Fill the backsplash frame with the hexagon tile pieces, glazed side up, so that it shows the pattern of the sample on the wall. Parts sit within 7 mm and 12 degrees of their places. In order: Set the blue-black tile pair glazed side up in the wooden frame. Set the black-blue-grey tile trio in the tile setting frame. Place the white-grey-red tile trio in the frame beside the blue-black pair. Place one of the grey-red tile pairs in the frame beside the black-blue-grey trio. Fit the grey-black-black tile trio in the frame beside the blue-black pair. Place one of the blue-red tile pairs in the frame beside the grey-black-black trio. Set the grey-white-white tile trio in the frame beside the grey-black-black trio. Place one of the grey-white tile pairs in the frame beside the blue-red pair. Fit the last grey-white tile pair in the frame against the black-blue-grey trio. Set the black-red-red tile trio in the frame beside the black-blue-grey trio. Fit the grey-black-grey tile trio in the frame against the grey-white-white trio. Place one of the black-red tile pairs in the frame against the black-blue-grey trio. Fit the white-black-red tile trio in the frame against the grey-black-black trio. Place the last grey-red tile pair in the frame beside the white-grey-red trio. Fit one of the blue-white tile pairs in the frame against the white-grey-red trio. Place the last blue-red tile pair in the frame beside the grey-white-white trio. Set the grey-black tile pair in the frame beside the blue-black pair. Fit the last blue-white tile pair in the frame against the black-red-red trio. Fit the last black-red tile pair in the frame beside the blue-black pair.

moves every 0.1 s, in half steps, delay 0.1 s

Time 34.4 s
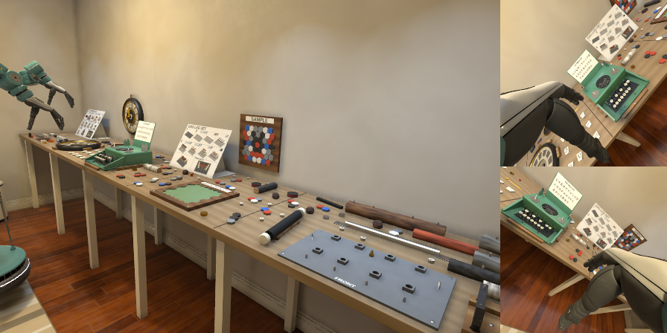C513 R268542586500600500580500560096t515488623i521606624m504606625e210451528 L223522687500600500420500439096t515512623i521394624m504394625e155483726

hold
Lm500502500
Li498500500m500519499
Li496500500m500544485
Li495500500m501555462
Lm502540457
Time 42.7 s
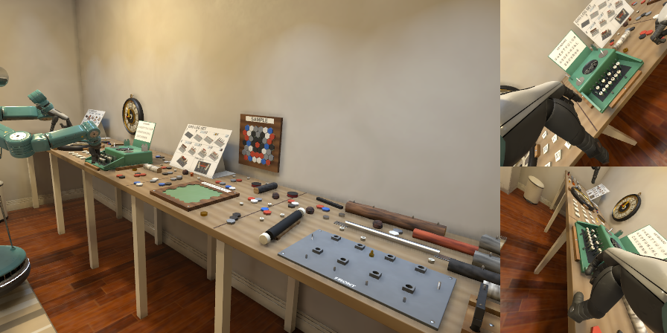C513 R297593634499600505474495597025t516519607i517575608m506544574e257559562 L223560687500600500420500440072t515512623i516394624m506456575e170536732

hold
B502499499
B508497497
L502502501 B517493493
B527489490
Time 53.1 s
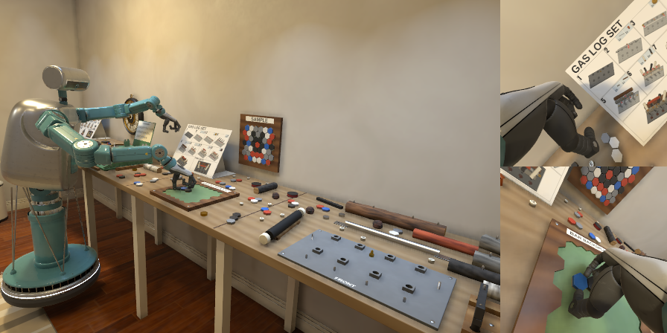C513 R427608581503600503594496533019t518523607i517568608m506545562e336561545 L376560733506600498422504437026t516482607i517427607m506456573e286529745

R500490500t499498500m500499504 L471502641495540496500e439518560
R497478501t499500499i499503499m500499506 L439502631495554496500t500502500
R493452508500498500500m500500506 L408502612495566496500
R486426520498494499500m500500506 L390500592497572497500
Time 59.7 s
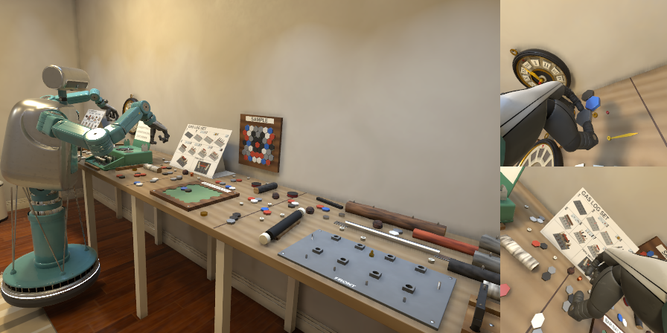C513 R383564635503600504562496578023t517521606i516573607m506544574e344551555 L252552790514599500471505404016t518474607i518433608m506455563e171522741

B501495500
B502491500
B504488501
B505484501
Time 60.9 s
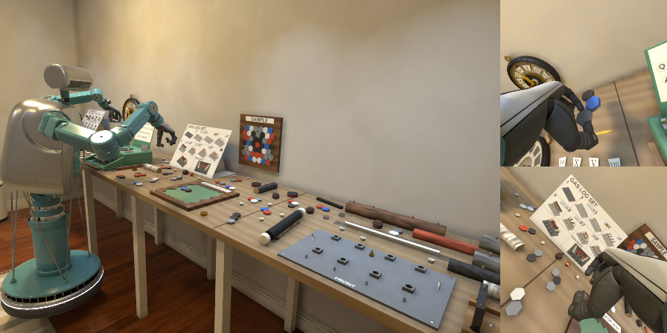C513 R399564616503600504562496578023t517521606i516573607m506544574e361551535 L267552770514599500471505404016t518474607i518433608m506455563e186522721

B513455502
B513452502
B514450501
B514448502
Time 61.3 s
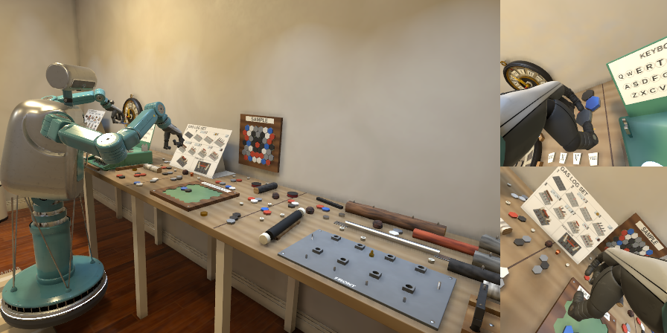C513 R412564601503600504561496579023t517521606i516573607m506544574e374551520 L279552754514599501472505404016t518474607i518433608m506455563e198522704

B515445502
B516442502
B517440502
B517439502
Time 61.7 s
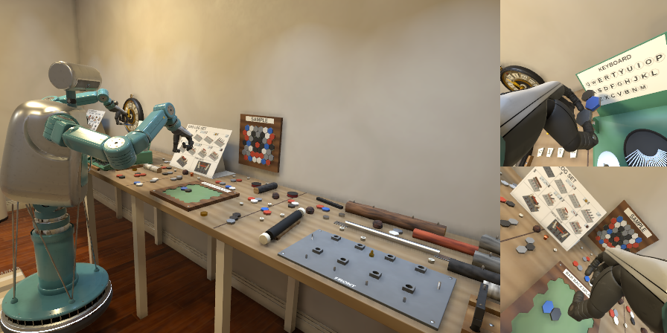C513 R428564582503600504561496579023t517521606i516573607m506544574e391551501 L294552734514599501473505404016t518474607i518433608m506455563e214522684

B517437502
B518435503
B519434503
B519433502
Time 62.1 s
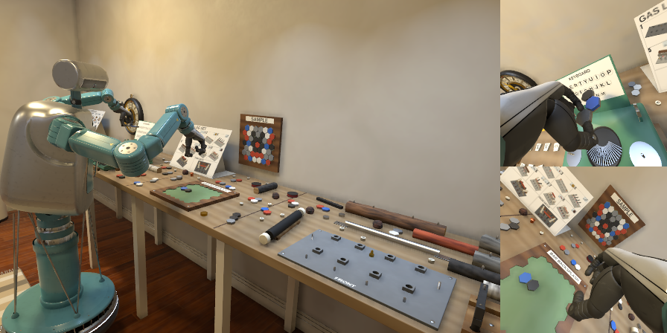C513 R446564561503600504560496580023t517521606i516573607m506544574e410551479 L311552712514599501473505404016t518474607i518433608m506455563e231522661

B519431502
B519430503
B520429503
B520429503
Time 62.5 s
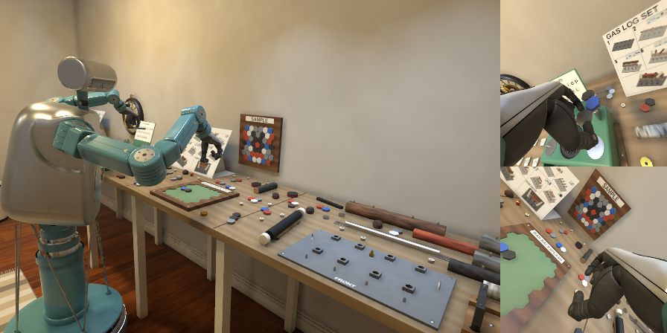C513 R467564538502600504560496580023t517521606i516573607m506544574e431551456 L331552688514599501474505404016t518474607i518433608m506455563e251522637

B520429502
B520428502
B520428503
B520428503
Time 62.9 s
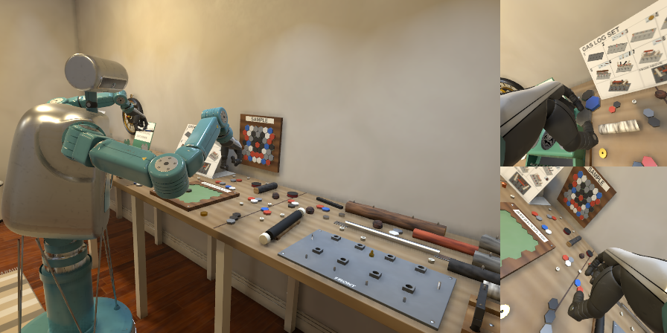C513 R488564514502600504559496581023t517521606i516573607m506544574e453551432 L351552663514599501475505403016t518474607i518433608m506455563e272522611

B520429503
B520429503
B519429502
B519430502
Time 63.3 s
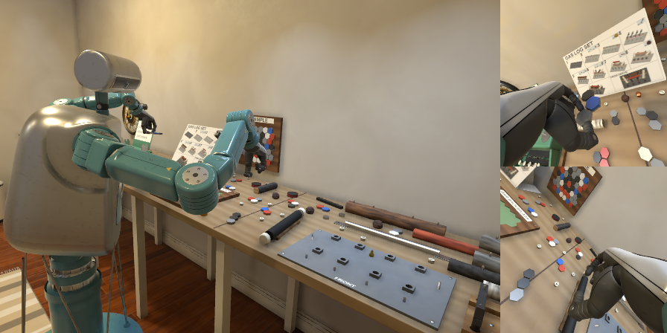C513 R512564487502600504558496581023t517521606i516573607m506544574e481551402 L374552635514599501476505403016t518474607i518433608m506455563e298522579

B519432502
B519433503
B519434503
B518435502
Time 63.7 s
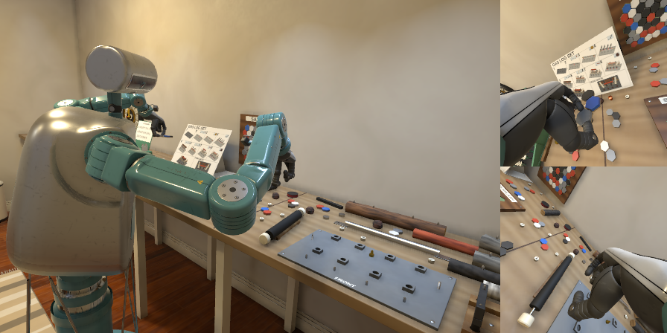C513 R531564467502600504558496581023t517521606i516573607m506544574e497551385 L391552614514599501476505403016t518474607i518433608m506455563e313522561

B517437502
B517439502
B517441502
B516443502
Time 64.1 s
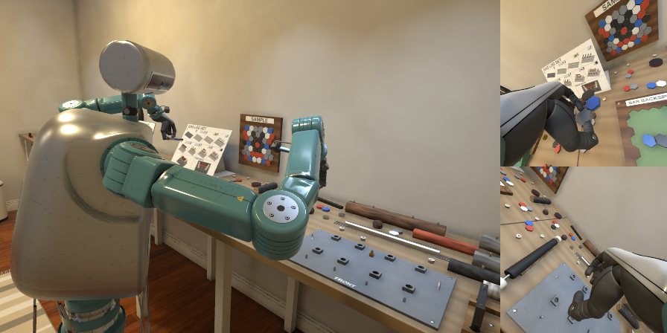C513 R550564446502600504557495582023t517521606i516573607m506544574e517551364 L410552592514599501477505403016t518474607i518433608m506455563e332522539

B515445502
B514448502
B514450502
Li501512494 B513453502
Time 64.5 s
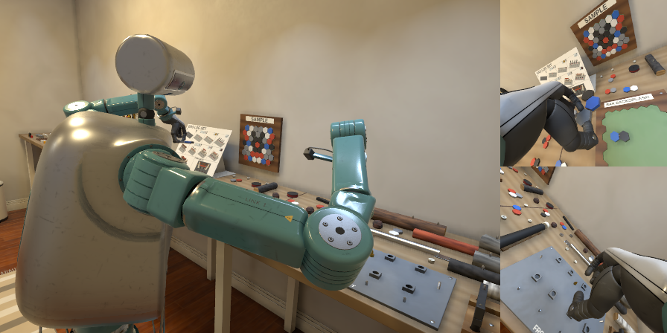C513 R567564428502600504557495582023t517521606i516573607m506544574e534551346 L426552573514599501478505403016t518474607i518433608m506455563e348522520

B512456502
B512459502
B511461501
B510464501
